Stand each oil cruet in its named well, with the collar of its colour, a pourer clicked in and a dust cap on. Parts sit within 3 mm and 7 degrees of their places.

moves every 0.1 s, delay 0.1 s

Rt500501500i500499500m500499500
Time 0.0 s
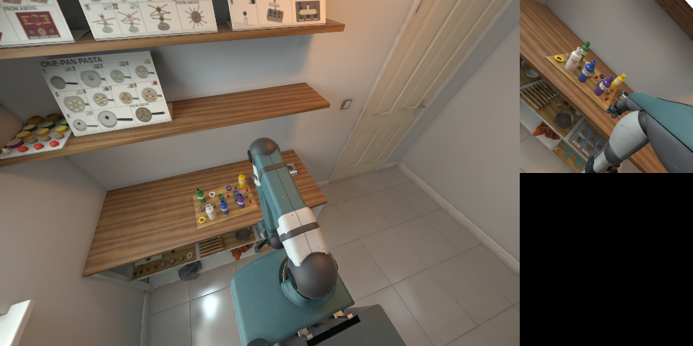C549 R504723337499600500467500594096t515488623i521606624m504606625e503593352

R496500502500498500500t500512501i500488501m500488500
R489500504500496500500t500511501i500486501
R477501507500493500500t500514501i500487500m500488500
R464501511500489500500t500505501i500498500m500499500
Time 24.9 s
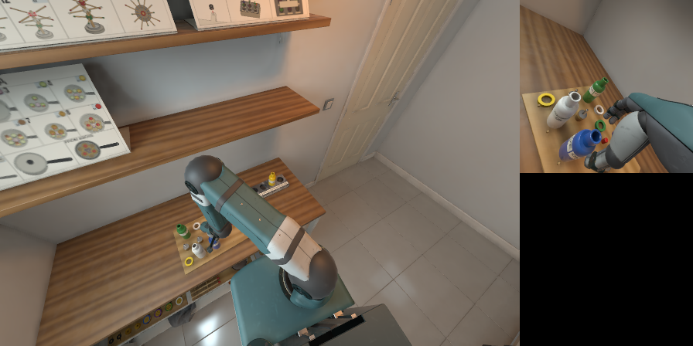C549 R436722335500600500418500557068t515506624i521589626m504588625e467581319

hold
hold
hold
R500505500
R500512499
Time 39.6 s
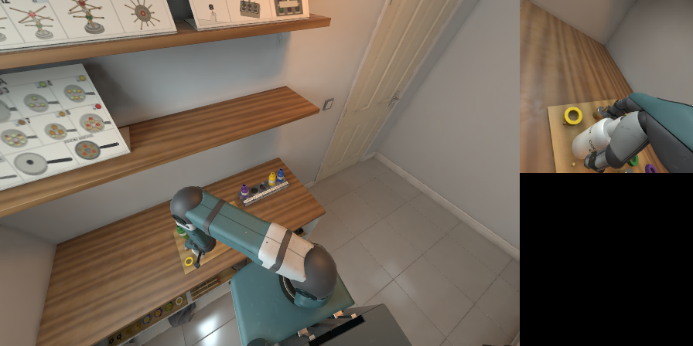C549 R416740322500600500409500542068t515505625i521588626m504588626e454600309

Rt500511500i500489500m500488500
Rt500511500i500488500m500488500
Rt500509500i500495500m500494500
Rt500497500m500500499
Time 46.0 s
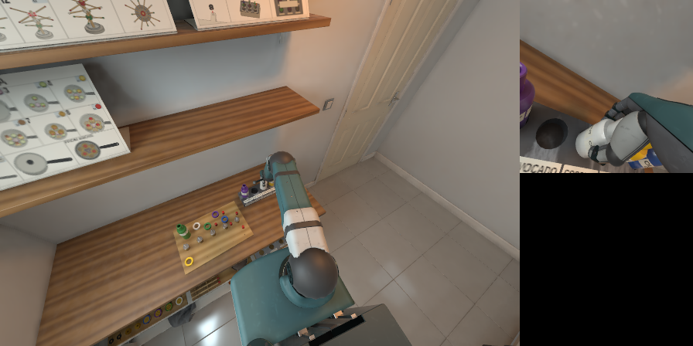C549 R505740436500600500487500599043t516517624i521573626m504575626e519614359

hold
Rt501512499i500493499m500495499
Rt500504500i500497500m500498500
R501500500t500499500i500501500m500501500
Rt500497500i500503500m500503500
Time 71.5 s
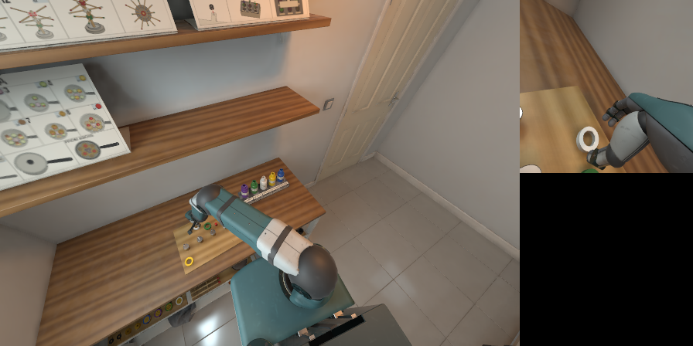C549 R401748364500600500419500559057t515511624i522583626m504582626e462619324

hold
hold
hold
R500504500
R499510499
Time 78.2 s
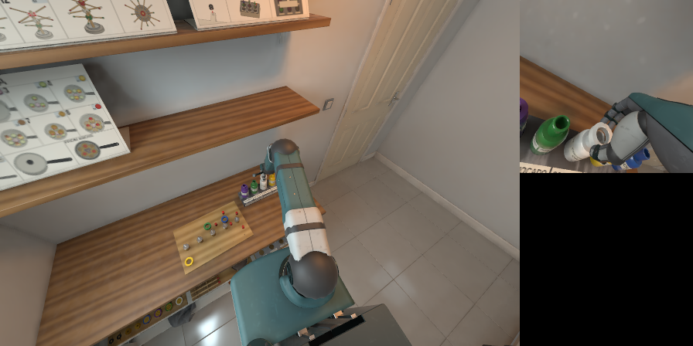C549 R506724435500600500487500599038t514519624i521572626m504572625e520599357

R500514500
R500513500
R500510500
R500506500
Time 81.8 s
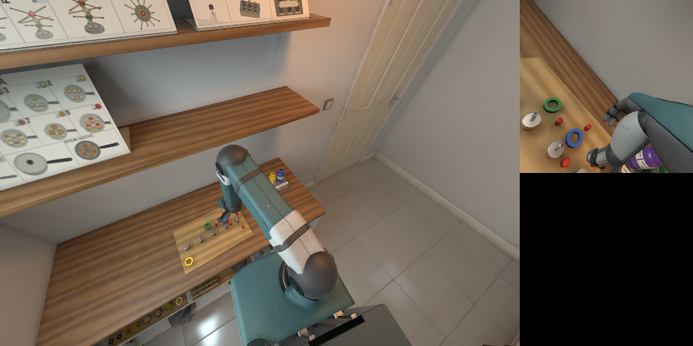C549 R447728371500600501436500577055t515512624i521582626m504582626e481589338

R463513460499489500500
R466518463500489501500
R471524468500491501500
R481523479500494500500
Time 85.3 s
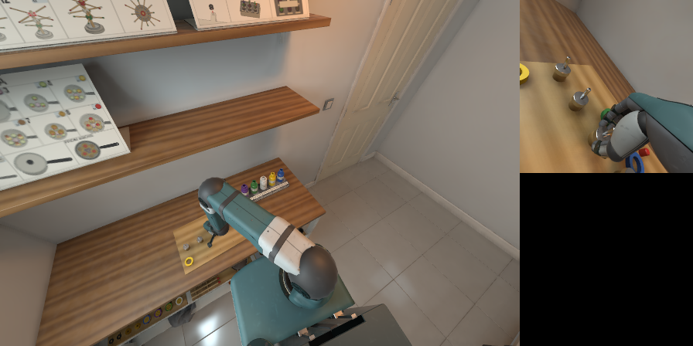C549 R429753351500600500422500563025t515526624i521565626m504566625e464613328

R501484501t501515496
R504473506500502501500
R509466513500504501500t502516496i499490497
R517467524500506500500i499489497
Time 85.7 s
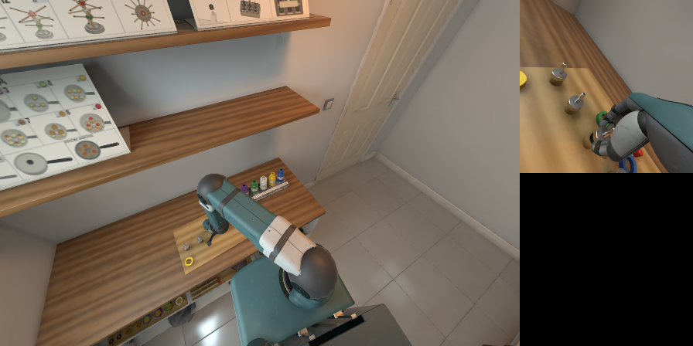C549 R430746352500600500423500563025t515526624i521565626m504566625e465607328

R523472534500509499500t502517495
R527477541500510500500
R529481543500511500500i500488496
R530483543500511500500
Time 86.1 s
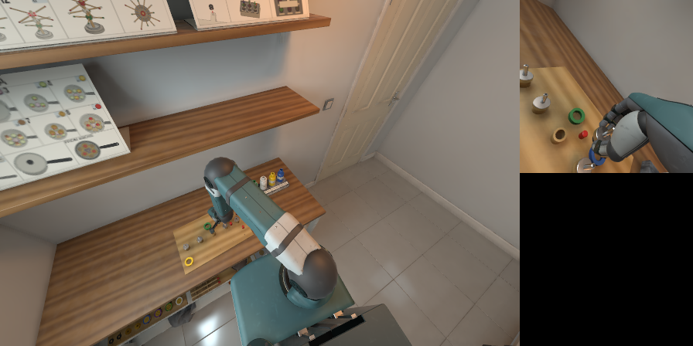C549 R438734365499600500431499572024t515526624i521565626m504566625e473595334

R530483543500510499500
R530483544500510499500
R530483544500510500500
R530483544500510500500
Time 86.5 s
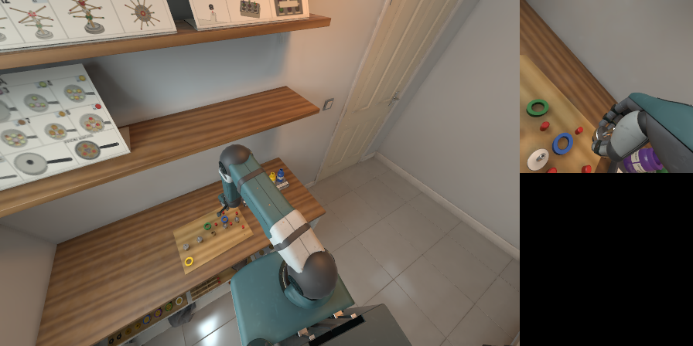C549 R450727383500600500443500582024t515526624i522565625m504566625e484590341

R531483544500509500500
R530483544501509500500
R530484543500509500500
R530486541500508500500
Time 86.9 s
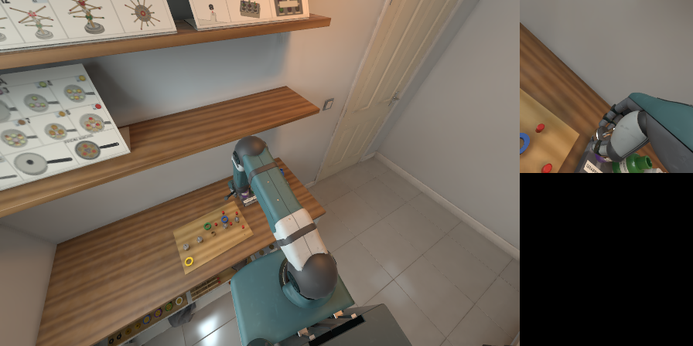C549 R462720401500600500455500589024t515526624i522564625m504566625e494586346

R527489538501507500500
R519496527501505500500
R511502515
R506504507500501499500
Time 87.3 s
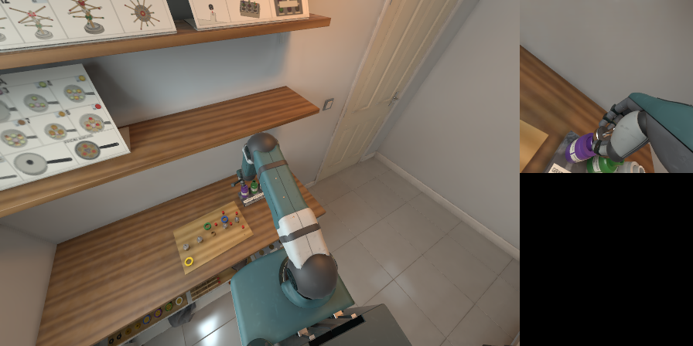C549 R472715416499600500465499594024t515526624i522564625m504566625e502587349

hold
hold
R501500500
hold
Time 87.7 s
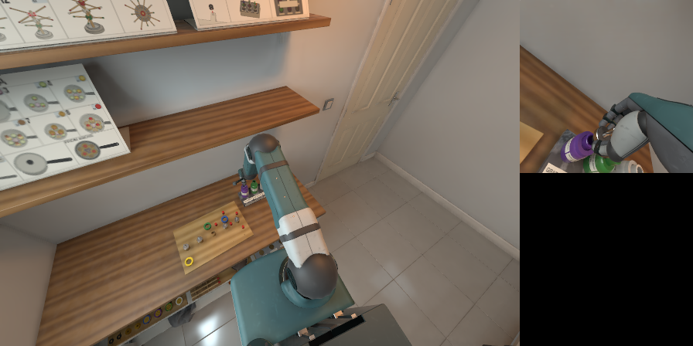C549 R474716418500600500465500594024t515526624i522564625m504566625e503588350

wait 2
R500502500
R499505500
R499508500
R499509500
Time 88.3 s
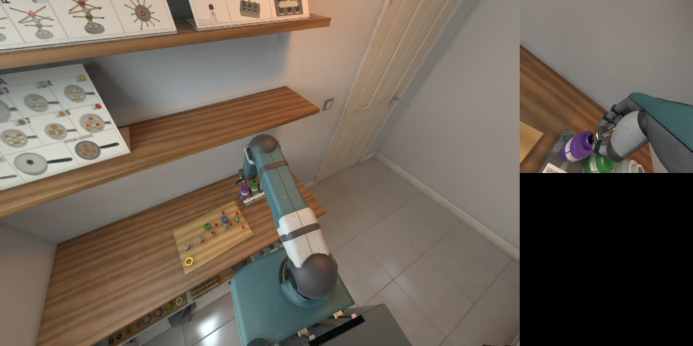C549 R474717418500600500465500594024t515526624i522564625m504566625e503589350

R500510500
R500510500
R500510500t502516496m501494498
R500508500
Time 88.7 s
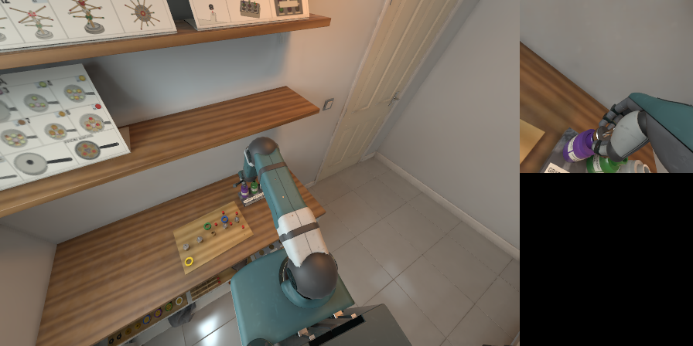C549 R474722418500600500465500594024t515526624i522564625m504566625e502592351

hold
hold
hold
R500503500t502519495i498486496
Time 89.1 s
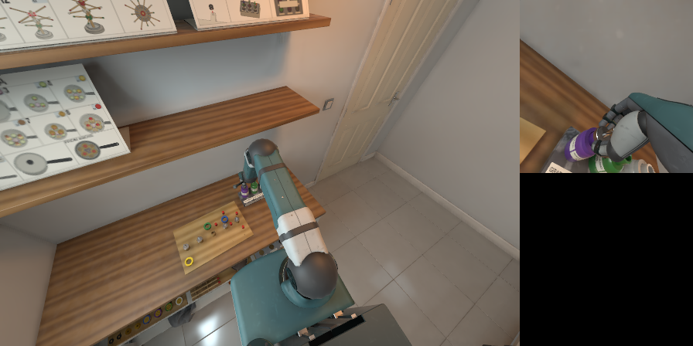C549 R474724418500600500465500594024t515526624i522564625m504566625e502594352

R500506500t503525492i498483494m501492497
R500507499t503526492i498482494m501491497
R500509499t503527491
R501511500
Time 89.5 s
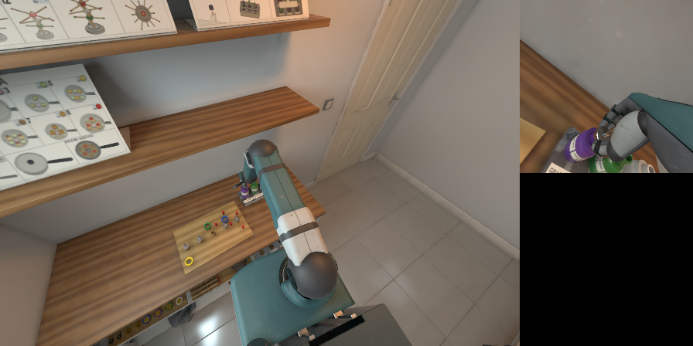C549 R473724419500600501465499594024t515526624i521564625m504565625e502595352

R501511499
Rt502527491i500483494m500492497
R501509499
R501505499
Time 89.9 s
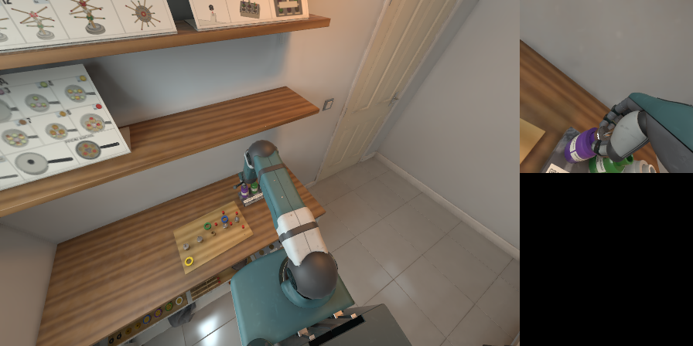C549 R473725419500600501465499594023t515526624i521564625m504565625e502596353

R501501499
R501501499
R501501499
hold
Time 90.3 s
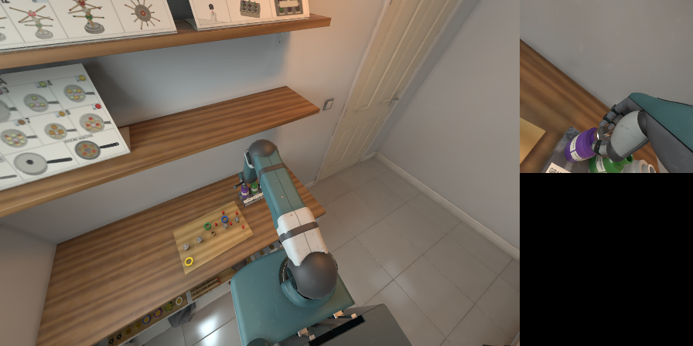C549 R473724418500600501465499594023t515526624i521564625m504565625e502595352

hold
R500501500t502521494i499487496m500494498
R500500500t500507499i500496499m500498500
Rt500499500i500501500m500501500
Rt500497500i500503500m500503500
Rt500495500i500505500m500505500
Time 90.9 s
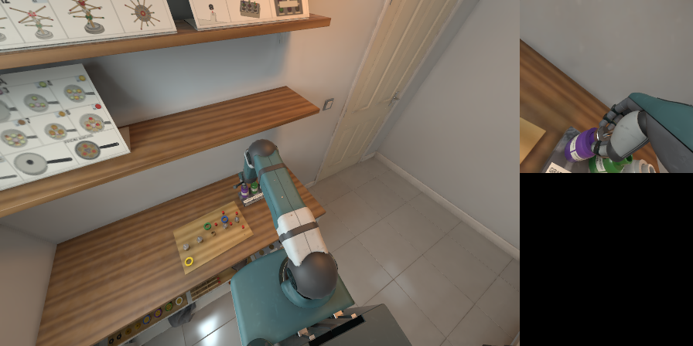C549 R473724418500600500465500594027t515524625i521565625m504566625e502595352

Ri500507500m501506500
Rt500498500m501504500
R500498500t500497500i500506500m500505500
R500492500t500490500i500511500m500511500
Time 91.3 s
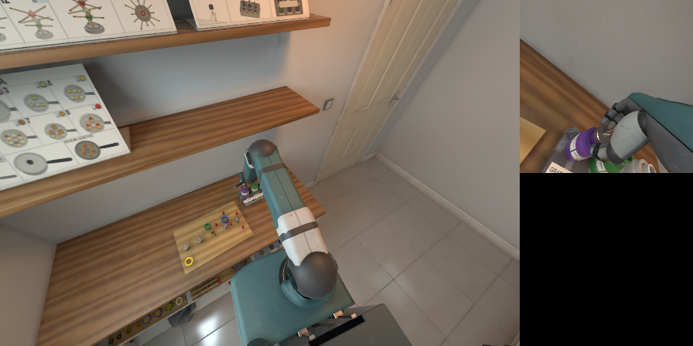C549 R474724418500600500465500594037t515520625i521572625m504572625e502595352

R500485500
R500476499
R498472498500500500500
R491482491500498500500
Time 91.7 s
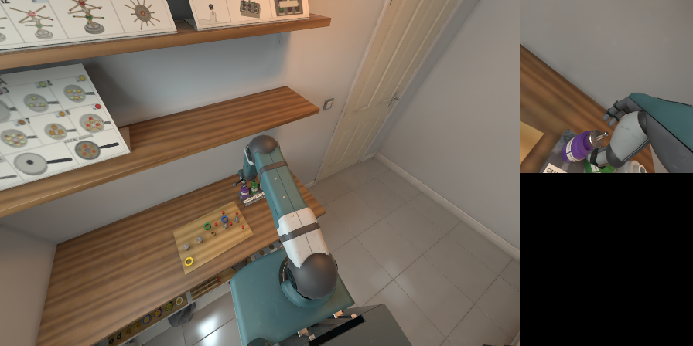C549 R473717418500600501465499594056t515511625i521582625m504583625e502590350

R483496483500496500500
R473509475499494500500
R467516470499492500500
R465520466500491500500
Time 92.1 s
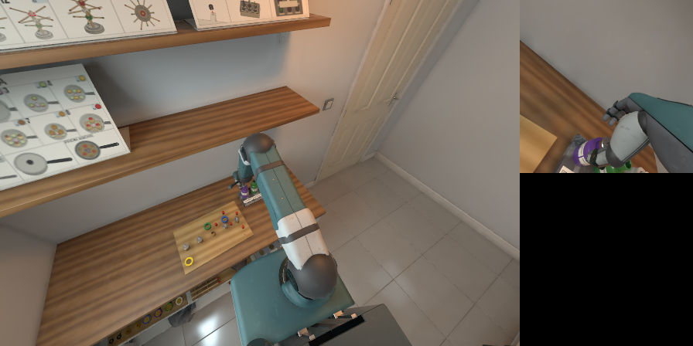C549 R465716410500600500459500591057t515511625i521582625m504583625e499585347

R465520466500491500500
R464521465500491500500
R464521465500491500500
R464521465500491500500
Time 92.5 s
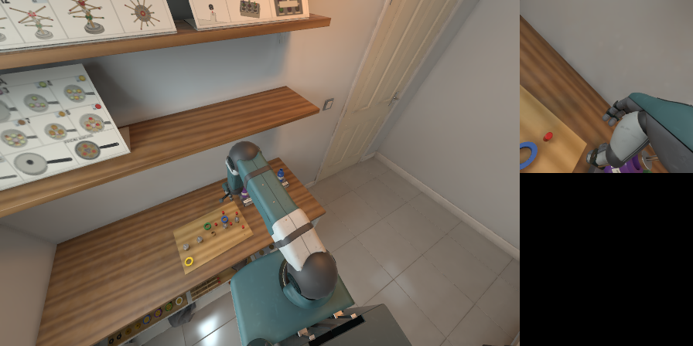C549 R450725396500600500447500585057t515511625i521582625m504583625e489590344

R464521466500491500500
R464521466500491501500
R464521465500491501500
R465522465500490500500
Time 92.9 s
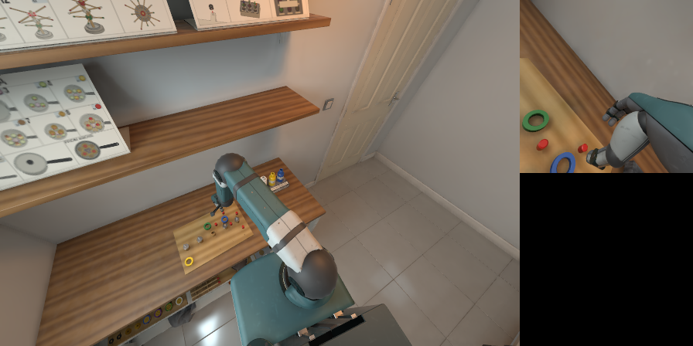C549 R436734381500600500436500577057t515511625i521582625m504583625e478598339

R464522466500490500500
R466522467500491500500
R470522470500492501500
R480520479500495501500
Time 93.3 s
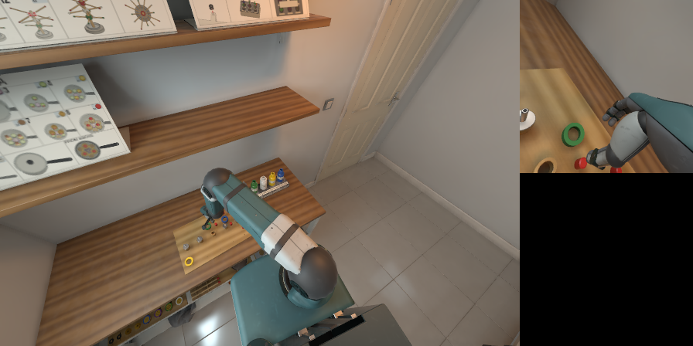C549 R421743368500600500426500567057t515511625i521582625m504583625e469607332

R489516489
R495509496500499500500
hold
R500499499
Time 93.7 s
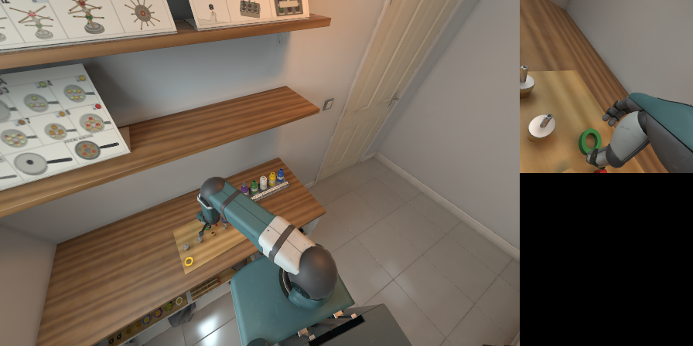C549 R417749364500600500423500564057t515511625i521582625m504583625e465614329

hold
hold
hold
R500505500
R500510499
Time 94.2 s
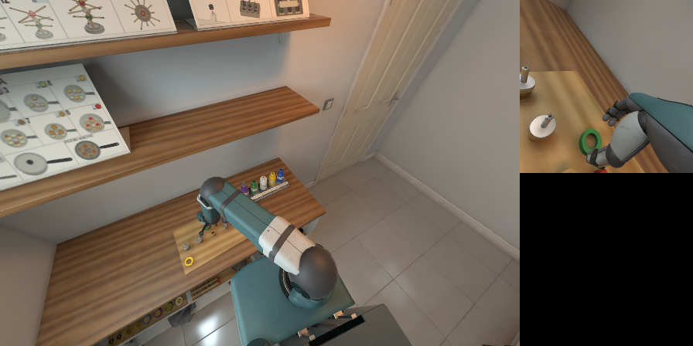C549 R417749363500600500423500564057t515511625i521582625m504583625e465614329

R500515499
R500517500
R500515500
R501510500
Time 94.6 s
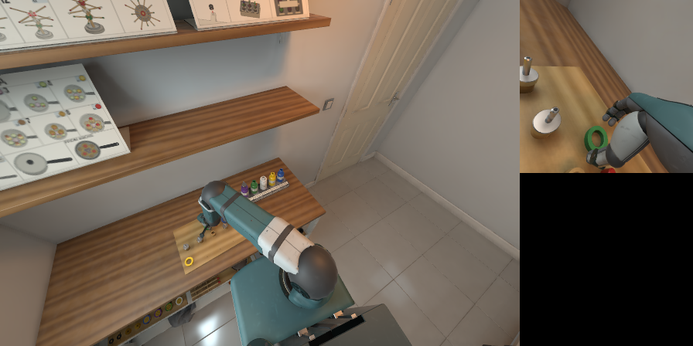C549 R417755363500600500423500564057t515511625i521582625m504583625e465619329

hold
hold
hold
Rt500514500i500488500m500488500
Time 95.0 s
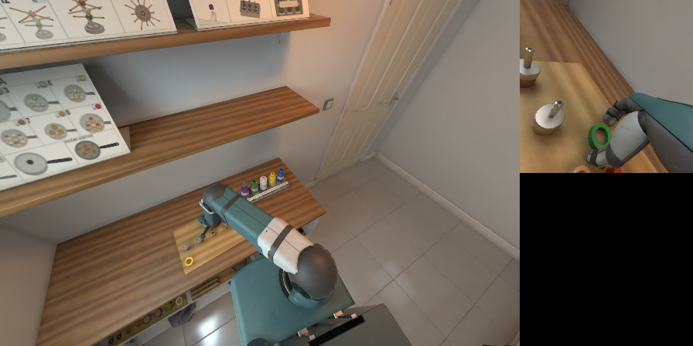C549 R417757363500600500423500564057t515511625i521582625m504583625e465622328

hold
Rt500513500i500488500m500488500
Rt500502499i500499499m500501500
Rt501508498i500497499m500500499
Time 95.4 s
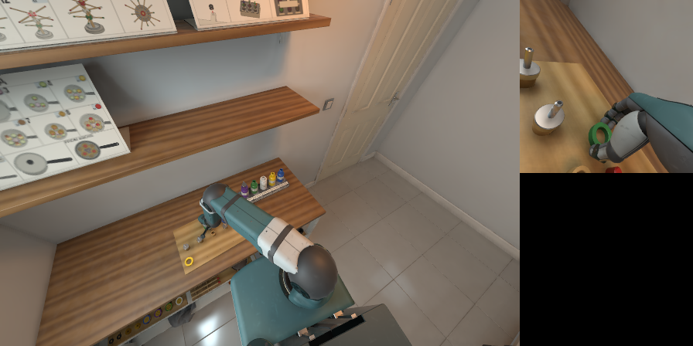C549 R417757363500600500423500564039t515519625i521573626m504573626e465622328

Rt501513497i499494499m500499499
Ri499493499m500497499
Rt500512498i499490498m500494499
hold
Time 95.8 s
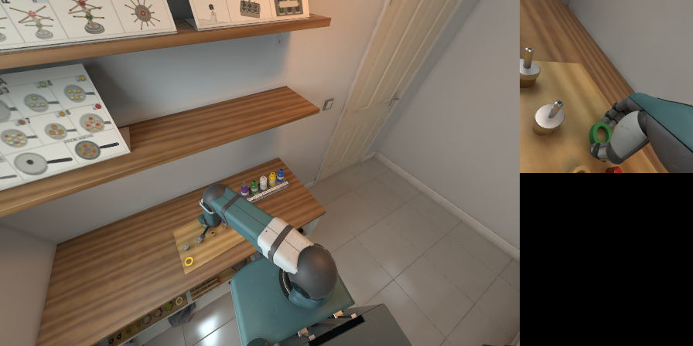C549 R417757363500600500423500564038t515521624i521574626m504575625e465622328

Ri500490498
Rt501513498
R500496500
R500489500
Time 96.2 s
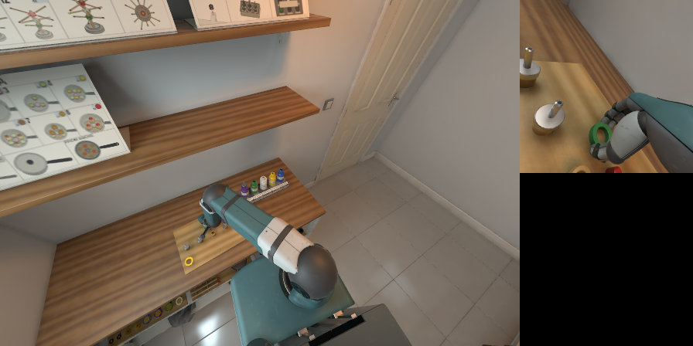C549 R417757363500600500423500564038t515521624i521573625m504574625e465622328

R507480503500501500500
R519472508500503500500
R530471514500506500500
R539475518500508500500
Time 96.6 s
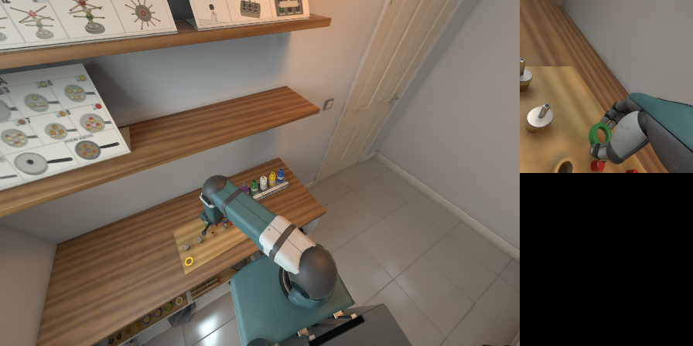C549 R422748366500600500425499567038t515521625i521573625m504574625e466613330

R544480520500509500500
R546483522500510499500
R547484522499510499500
R548485522500511499500
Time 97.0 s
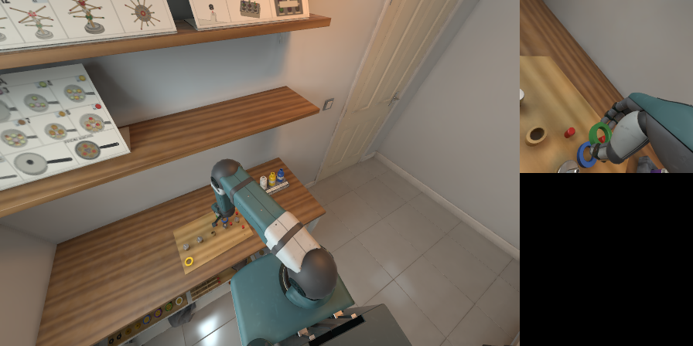C549 R441739374500600500435499576038t515521625i521573625m504574625e475602337

R548485523500511500500
R547485523500511500500
R548484523500511499500
R548484523500511499500
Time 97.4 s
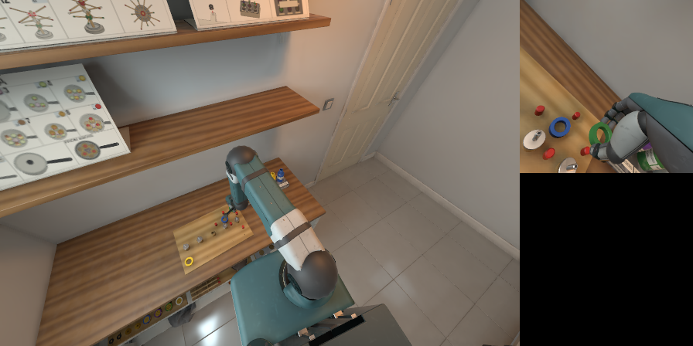C549 R460733383499600500449499586038t515521625i521573625m504574625e486595344

R547485524500511500500
R546485526500511500500
R541484532500511500500
R536484537500510499500
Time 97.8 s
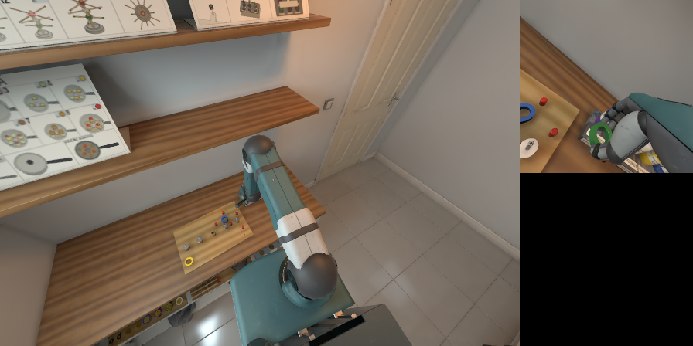C549 R479726393500600500463500593038t515521625i521573625m504574625e499588349

R528485544500508499500
R518487548500506499500
R510489550500504500500
R505491548500503500500
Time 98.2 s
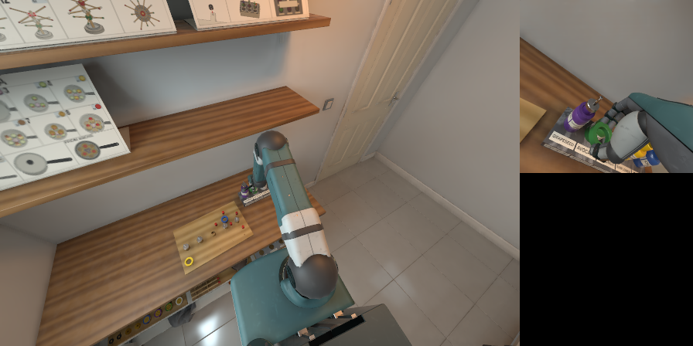C549 R488720412500600500474500596038t515521625i521573625m504574625e508586351

R503496538500502500500
R502502524501501500500
R502505512
R501503505
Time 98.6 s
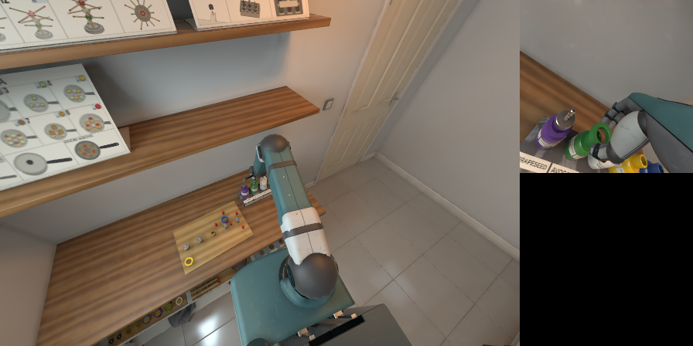C549 R489719426500600500476500597038t515521625i521573625m504574625e511591353

R500502501
hold
hold
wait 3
R500502500
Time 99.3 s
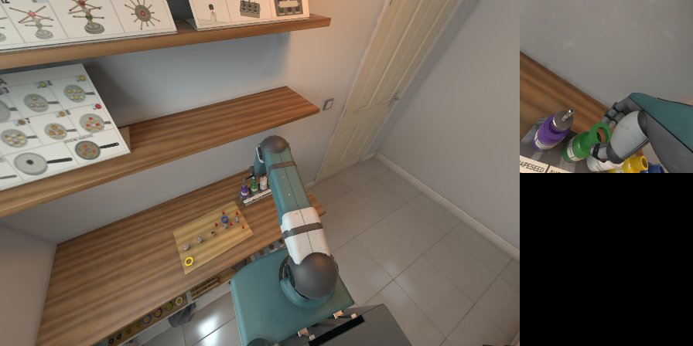C549 R490720427500600500476500597038t515521625i521573625m504574625e511593354

R500504500
R500507500
R500509499
R500512499
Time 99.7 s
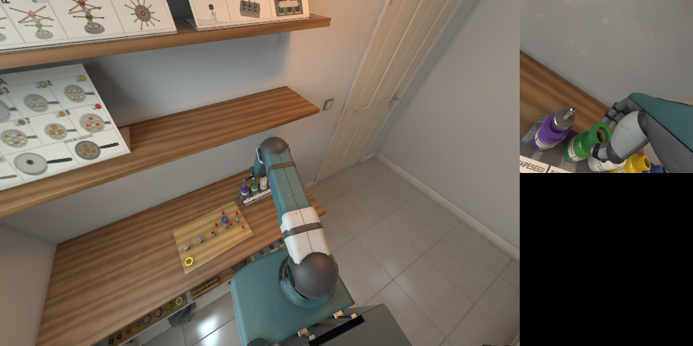C549 R489722427500600500476500597038t515521625i521573625m504574625e511594354

R500514500
R500514500
R501513500
R500510500
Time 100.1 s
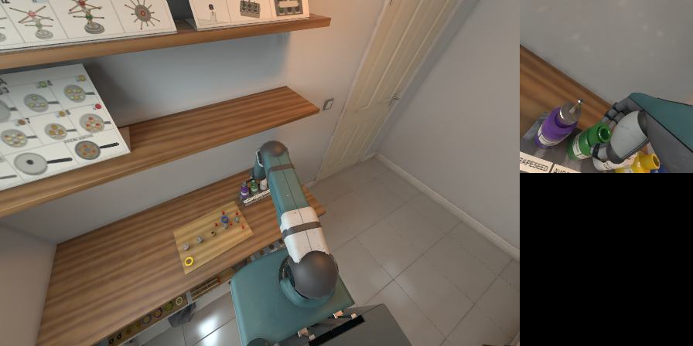C549 R489728427500600500476500597038t515521625i521573625m504574625e511599355

R500506500t500513497
hold
hold
hold
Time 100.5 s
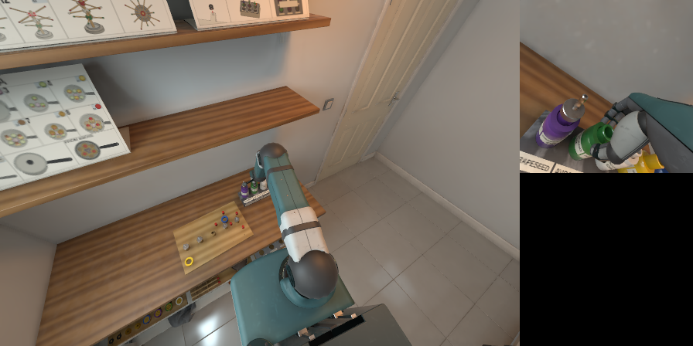C549 R489730427500600500476500597038t515521624i521573625m504574625e511602356

Rt500507499i500496499m500497499
Rt501500500i500500501m500499500
Rt500498500i500502500m500502500
Rt500496500i500504500m500505500
Rt500494500i500507499m500507500
